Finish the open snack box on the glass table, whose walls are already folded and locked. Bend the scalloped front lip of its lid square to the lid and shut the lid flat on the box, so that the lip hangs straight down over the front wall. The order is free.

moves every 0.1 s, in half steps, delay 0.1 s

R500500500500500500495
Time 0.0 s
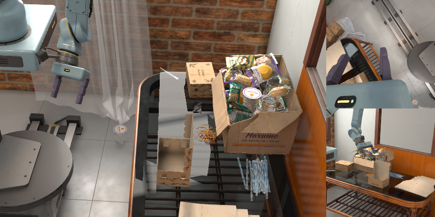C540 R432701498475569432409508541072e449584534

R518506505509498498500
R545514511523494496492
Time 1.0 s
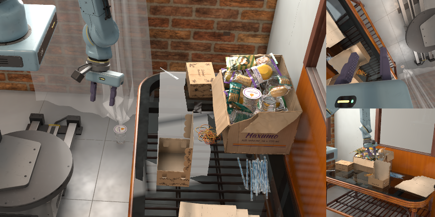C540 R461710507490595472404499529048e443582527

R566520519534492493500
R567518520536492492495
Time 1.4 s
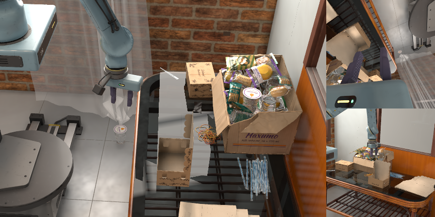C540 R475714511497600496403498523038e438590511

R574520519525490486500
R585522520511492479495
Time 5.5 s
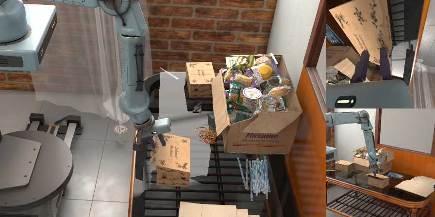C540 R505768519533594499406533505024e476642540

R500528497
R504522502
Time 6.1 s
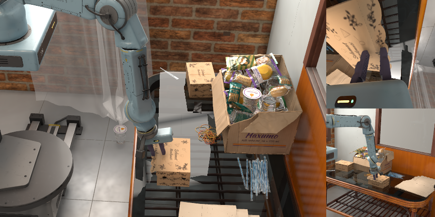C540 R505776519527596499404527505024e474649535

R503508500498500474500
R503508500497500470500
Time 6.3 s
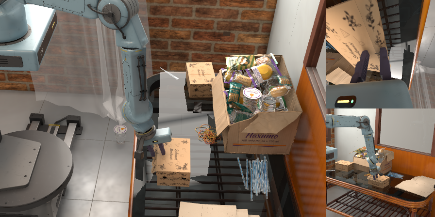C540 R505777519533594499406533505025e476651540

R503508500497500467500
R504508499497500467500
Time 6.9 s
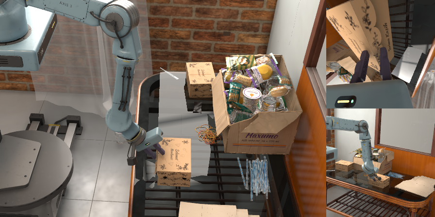C540 R506779519564577497423564504025e475661541

hold
hold
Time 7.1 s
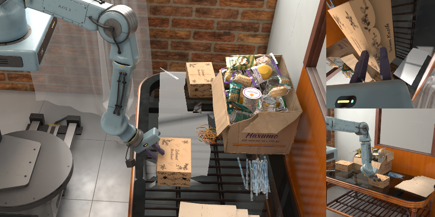C540 R507779519569572497428569503025e475663540

R500504500500500497500
R501506499500500492500
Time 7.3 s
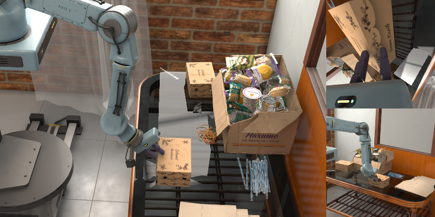C540 R507779519569572497428569503025e474663540

R503508500499500484500
R504508499498500480500
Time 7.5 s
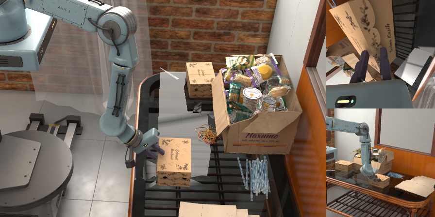C540 R507780519572570497430572503025e474665539

R504508499498500477500
R504508499498500477500
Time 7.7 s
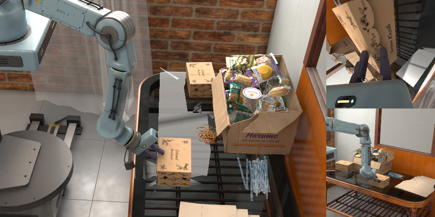C540 R507780519577564497436577503025e472668536

R503506500499500484500
hold
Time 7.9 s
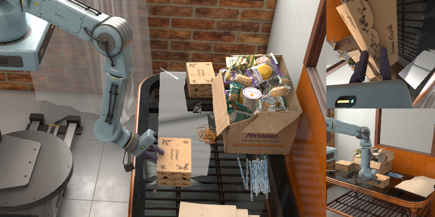C540 R508780519582557496443582502026e471671533

hold
R490494501
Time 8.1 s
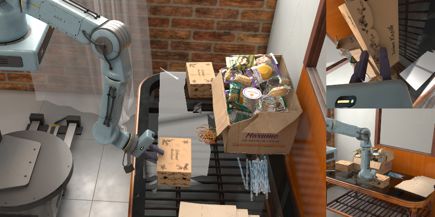C540 R508780519584554496446584502026e470672532

R480482502501500504523
R469466501502500517500
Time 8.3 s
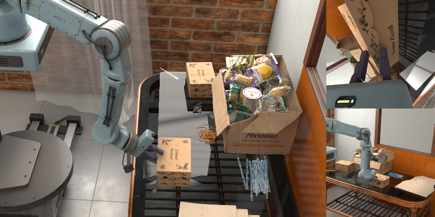C540 R507780519584554496446584502025e470672532

R459450502503500530540
R456438502502500536539
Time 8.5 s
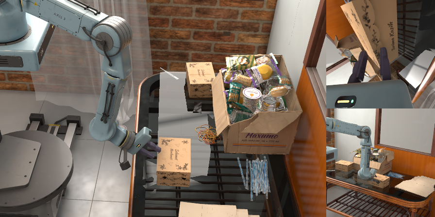C540 R503777519581559497441581503033e471666532

R456432502502500538500
R463444501501500537500
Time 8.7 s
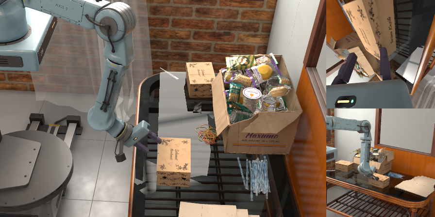C540 R498770519572569497431572504060e474655535

R472456501501498534500
R484476501502500523500
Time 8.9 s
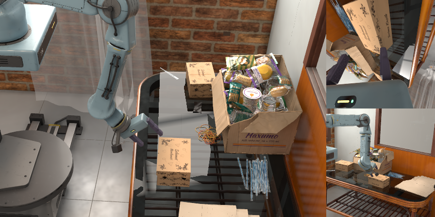C540 R494763520562578497422562504072e476645539

R496490498
R500500500500500503500
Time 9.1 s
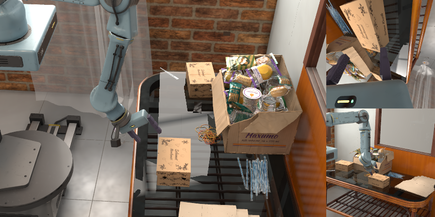C540 R492760520555583498417555504072e476640542

hold
hold
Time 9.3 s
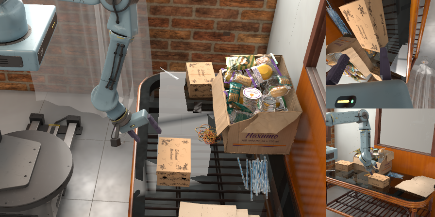C540 R492760520554584498416554504072e476639542

hold
hold
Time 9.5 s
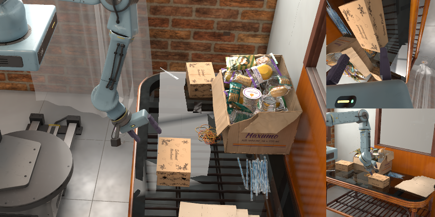C540 R492760520554584498416554504072e476640542

hold
hold
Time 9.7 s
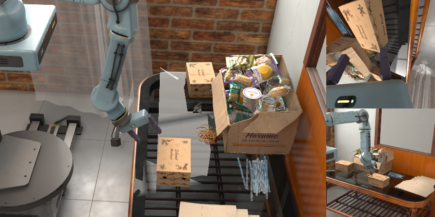C540 R492760520554584498416554504072e476640542

hold
hold
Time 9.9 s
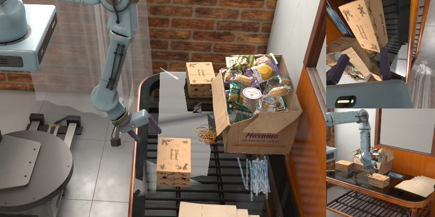C540 R492760520554584498416554504072e476640542

hold
hold
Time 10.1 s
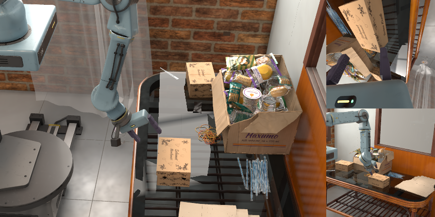C540 R492760520554584498416554504072e476640542

done
